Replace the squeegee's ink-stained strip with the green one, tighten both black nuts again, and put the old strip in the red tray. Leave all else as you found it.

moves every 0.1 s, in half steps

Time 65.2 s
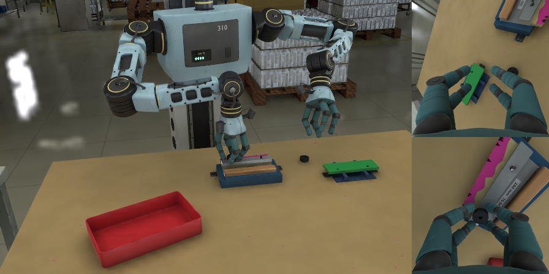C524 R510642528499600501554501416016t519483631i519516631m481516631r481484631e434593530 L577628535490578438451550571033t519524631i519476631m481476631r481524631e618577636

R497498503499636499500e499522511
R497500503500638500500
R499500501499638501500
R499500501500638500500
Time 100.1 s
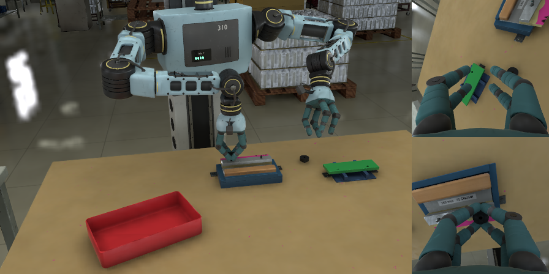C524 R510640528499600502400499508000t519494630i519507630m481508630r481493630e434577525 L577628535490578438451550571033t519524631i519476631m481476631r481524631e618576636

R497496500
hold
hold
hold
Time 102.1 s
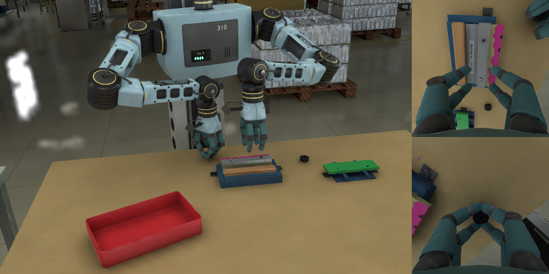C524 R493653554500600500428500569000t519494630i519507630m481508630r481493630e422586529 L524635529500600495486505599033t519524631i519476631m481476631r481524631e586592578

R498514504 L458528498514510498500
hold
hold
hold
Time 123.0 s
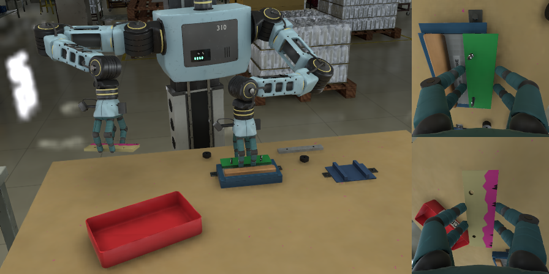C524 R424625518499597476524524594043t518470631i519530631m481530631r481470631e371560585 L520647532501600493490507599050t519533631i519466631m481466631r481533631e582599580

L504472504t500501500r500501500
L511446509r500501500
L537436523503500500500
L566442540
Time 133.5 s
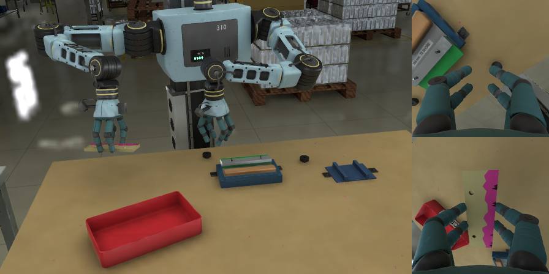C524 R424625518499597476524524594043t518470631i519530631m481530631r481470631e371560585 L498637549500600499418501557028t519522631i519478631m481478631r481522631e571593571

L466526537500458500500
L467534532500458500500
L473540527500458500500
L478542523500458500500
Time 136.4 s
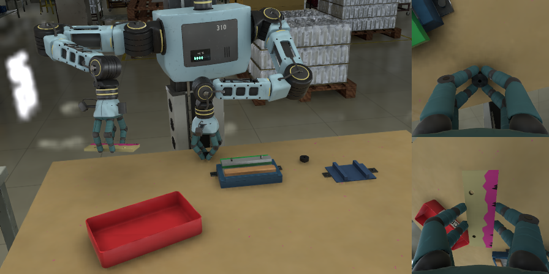C524 R424625518499597476524524594043t518470631i519530631m481530631r481470631e371560585 L490653556500600500403500525002t519508631i519490632m481488631r481510631e565601574

Lt500495500i500506500m500504500r500495500
L501494501t500498499i500504498m500503499r500497498
L503474497500496500500t500495497i500509495m500508496r500492496e500486492
L507448493500488500500t500492495i500513492m500512494r500488493e502478487
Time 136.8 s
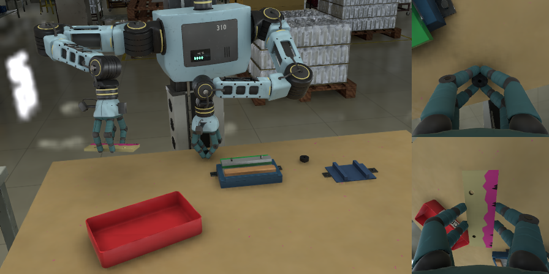C524 R424625518499597476524524594043t518470631i519530631m481530631r481470631e371560585 L491651556500600500403500524000t519506631i519492631m481490630r481508631e565601574

L517422477500478500500r500487494
L530410459500468500500t500492496i500513494m500511495
L547426433500462500500
L561452412500458500500
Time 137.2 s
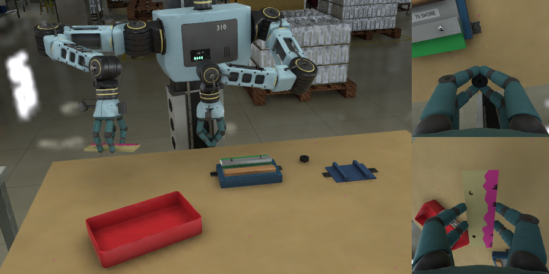C524 R424625518499597476524524594043t518470631i519530631m481530631r481470631e371560585 L496637547499600500400499505000t519506630i519493630m481491630r481506630e568596572

L569482400500458500500
L568500403500460500500
L558512418499466499500e514486498
L543516440497476500500
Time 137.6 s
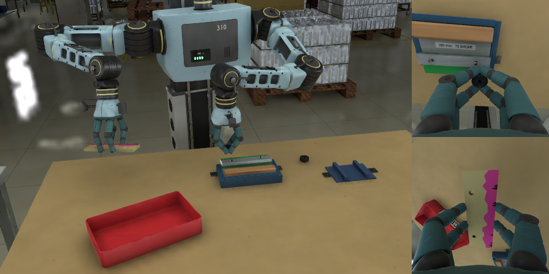C524 R424625518499597476524524594043t518470631i519530631m481530631r481470631e371560585 L507637531499600501402499482000t519506630i519493630m481491630r481506630e571593571

L526512466497486500500
hold
Lt500495498i500509496m500507497r500493497
hold
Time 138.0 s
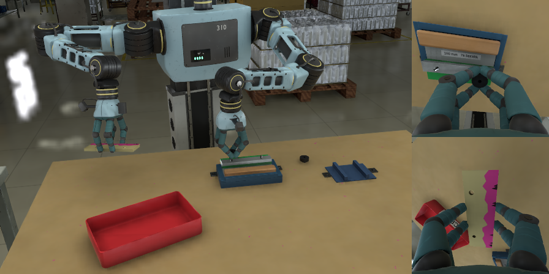C524 R424625518499597476524524594043t518470631i519530631m481530631r481470631e371560585 L509639527499600500403499478000t519506630i519493631m481491630r481506630e572593571

hold
L500502503499498499500
L499506501499494499500
L499508501500492500500
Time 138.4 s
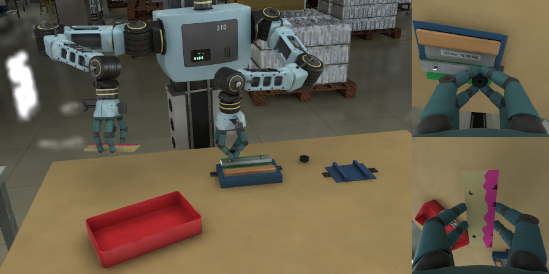C524 R424625518499597476524524594043t518470631i519530631m481530631r481470631e371560585 L509639527500600499403500476000t519506630i519493631m481491630r481507630e572593571

L500510500500490500500
L501510501500490500500
L501510501499490499500
L500508503
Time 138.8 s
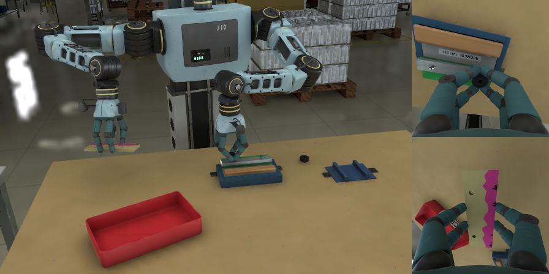C524 R424625518499597476524524594043t518470631i519530631m481530631r481470631e371560585 L509641527500600499405500470000t519506630i519493630m481491630r481507630e571594572

L500506503500496500500
hold
hold
L501500501500502500500
L501500501500516500500
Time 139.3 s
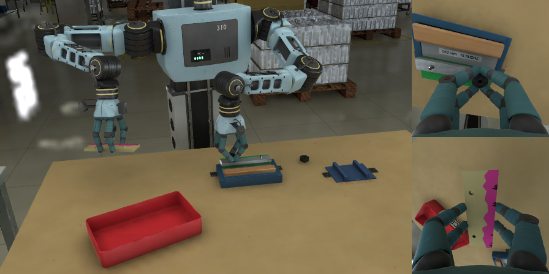C524 R424625518499597476524524594043t518470631i519530631m481530631r481470631e371560585 L509642527500600500405500469000t519506630i519493630m481491630r481507630e571594572

L501500501500536500500i500510496m500509497r500491496
L501500501500572500500i500509496m500507497r500492496
L501500501500604500500
L501500501500626500500i500510496m500508497r500491496e508474490
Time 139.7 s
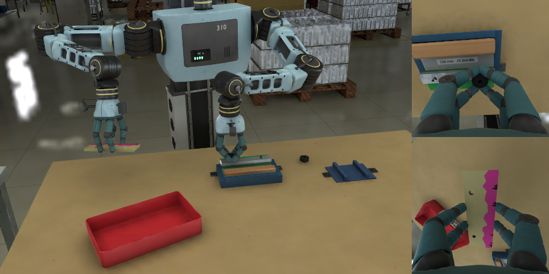C524 R424625518499597476524524594043t518470631i519530631m481530631r481470631e371560585 L509642527500600500400500506000t519505630i519493631m481491630r481507630e571593571

L501500501500634500500t499494497i500511495m500510496r500489495
L501500501500636500500t499493497i500513494m500511495r500488494
L501500501500636500500
L501500504500636500500e505476493
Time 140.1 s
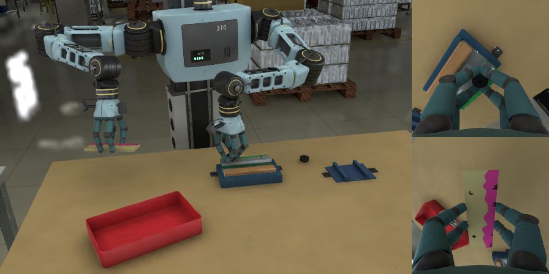C524 R424625518499597476524524594043t518470631i519530631m481530631r481470631e371560585 L509642527500600500436501577000t519505630i519493630m481492630r481507630e573588570

L500500503500636500500
L501500501500636500500
L501498501500636500500
L501500501500636500500
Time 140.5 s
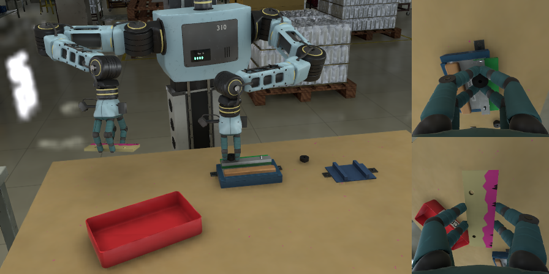C524 R424625518499597476524524594043t518470631i519530631m481530631r481470631e371560585 L509642527500600499513501599000t519505630i519493630m481492630r481506630e574585569

L501500501500638500500e500482494
L500500503500638500500
L500500503501636499500
L500500503501636499500
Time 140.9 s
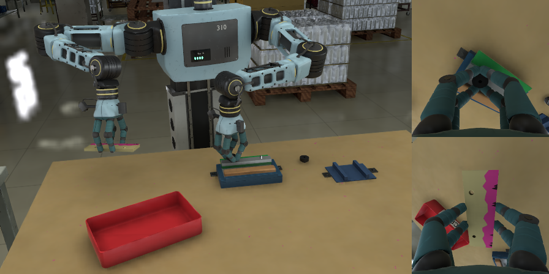C524 R424625518499597476524524594043t518470631i519530631m481530631r481470631e371560585 L509642527500600499582501557000t519505630i519493630m481492630r481506630e574582568

L500500503500636500500e497482494
L500500503500636500500
L500498503500636500500
L500498503500636500500
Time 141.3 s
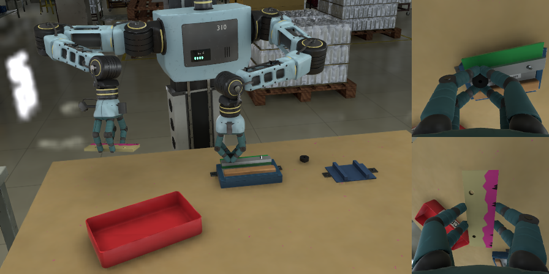C524 R424625518499597476524524594043t518470631i519530631m481530631r481470631e371560585 L509642527500600500598500478000t519505630i519493630m481492630r481507630e574579568

L500500503500638500500
L500500503500638500500e500484497
L500500503499638499500
L500500503500636500500
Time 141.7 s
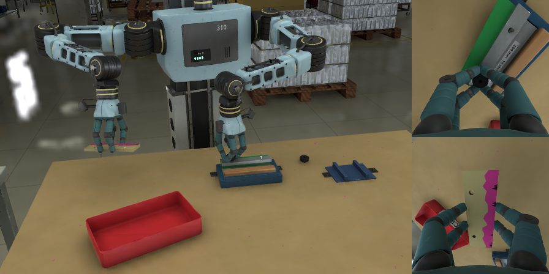C524 R424625518499597476524524594043t518470631i519530631m481530631r481470631e371560585 L509642527500600500549500413000t519505630i519493630m481492630r481506630e574577567

L500498503500636500500
L500500503500636500500
L500500503500636500500e497488497
L500500503500636500500
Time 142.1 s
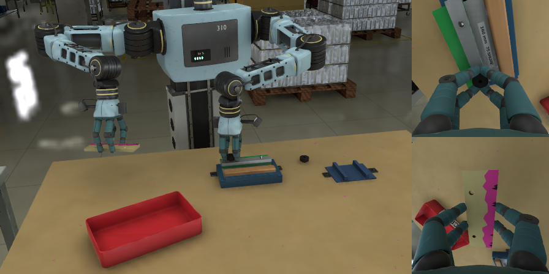C524 R424625518499597476524524594043t518470631i519530631m481530631r481470631e371560585 L509642527500600500469500405000t519505630i519493630m481492630r481506630e574575567

L500498503500630500500
L500498503500590500500r500489495
L500500503500546500500
hold
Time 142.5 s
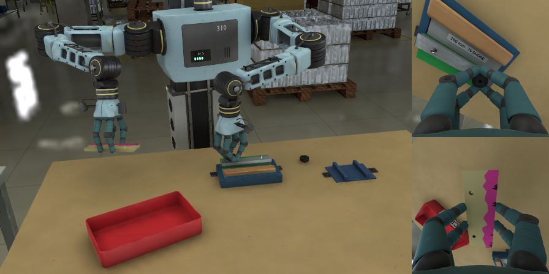C524 R424625518499597476524524594043t518470631i519530631m481530631r481470631e371560585 L509642527501600500421500439000t519505630i519493630m481492630r481506630e574574566

hold
hold
hold
L500496503499492501500t500497498i500507496m500506497r500494497
L500494503499478501500t500505500i500498499m500498500r500503500
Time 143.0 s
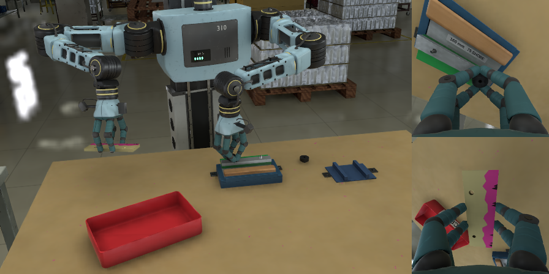C524 R424625518499597476524524594043t518470631i519530631m481530631r481470631e371560585 L509642527500600500422500438000t519506630i519493630m481491630r481507630e574574566

L500496503500440500500t499510501i500492500m500493501r500509501
L500496503500402500500t499510501i500491501m500493501r500510501e496498498
L501496501500374500500t499508501i500491501m500494501r500509501
L503498503499366499500t500503500i500492501r500504500
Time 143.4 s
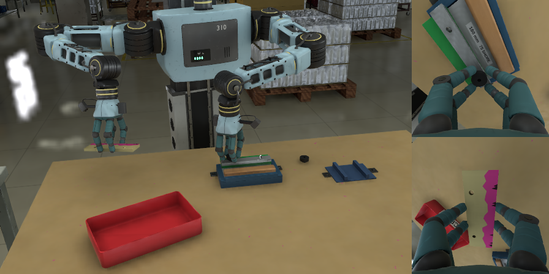C524 R424625518499597476524524594043t518470631i519530631m481530631r481470631e371560585 L509641527500600500469500405016t518517631i519484631m481484631r481516631e574574566

L503500503499364499500i500497500m500499500r500501500
L501500501499362499500t500499500i500501500
L501498501499362501500i500502500e497508500
L501498501499362501500
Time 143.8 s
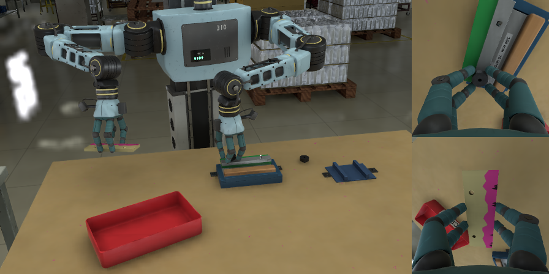C524 R424625518499597476524524594043t518470631i519530631m481530631r481470631e371560585 L509641527501600500550499413016t518516631i519483631m481484631r481517631e574576567

L503498503500364500500
L503500503500362500500
L500500503500362500500
L500500503499362499500e494510500
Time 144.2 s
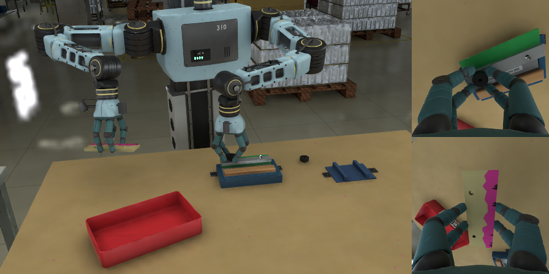C524 R424625518499597476524524594043t518470631i519530631m481530631r481470631e371560585 L509642527501600500598499479016t518516631i519484631m481484631r481517631e574579567

L501498501499364499500
L501498501497364500500
L501498501499362501500
L501500504499362501500e501514504
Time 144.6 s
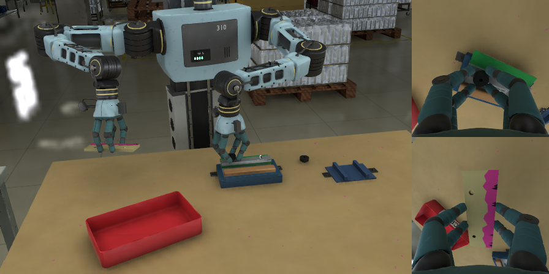C524 R424625518499597476524524594043t518470631i519530631m481530631r481470631e371560585 L509641527501600500581499558016t518516631i519484631m481484631r481517631e573581568

L501500501500362500500
L501500504500364500500
L500498503500364500500
L501498501497364500500e498514504
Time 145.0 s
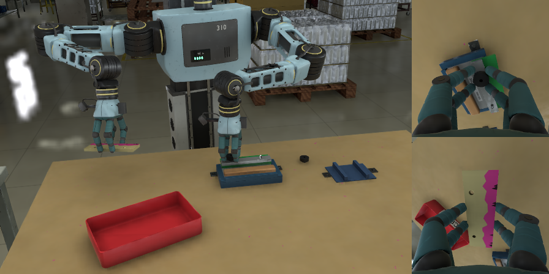C524 R424625518499597476524524594043t518470631i519530631m481530631r481470631e371560585 L509641527500600501511499599016t518516631i519484631m481484631r481517631e573584568

L501500501497362500500
L503500503499362499500
L501500504500362500500
L500498503499362501500e496518504
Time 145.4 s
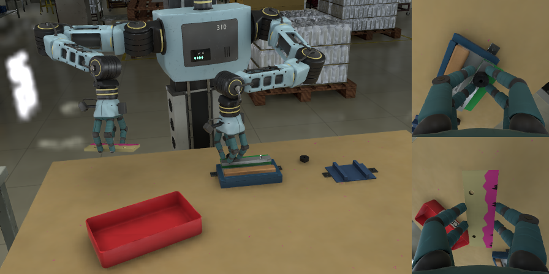C524 R424625518499597476524524594043t518470631i519530631m481530631r481470631e371560585 L509642527500600501434500575016t518516631i519484631m481484631r481517631e573587569

L500498503497364500500
L501498501499364499500
L503500503499364499500
L503500503500370500500e493522507
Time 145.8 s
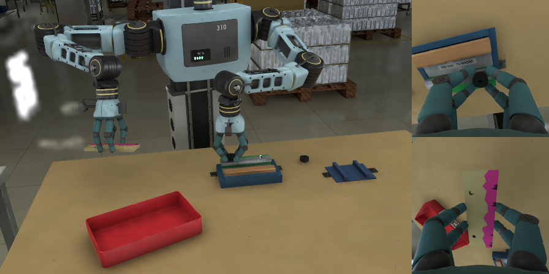C524 R424625518499597476524524594043t518470631i519530631m481530631r481470631e371560585 L509641527500600500400500501016t518516631i519484631m481484631r481517631e572591571

L501500504500408500500
hold
hold
hold
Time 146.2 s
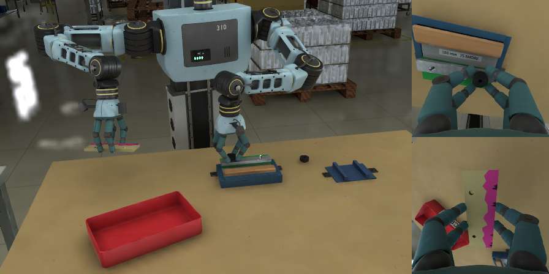C524 R424625518499597476524524594043t518470631i519530631m481530631r481470631e371560585 L509642527500600500404500472016t518516631i519484631m481484631r481517631e571593571

hold
L501498501t500495500i500505500m500505500r500495500
hold
L501498501499504501500t500495500i500505500r500495500
L501498501499508501500t500495500i500505500m500505500r500495500
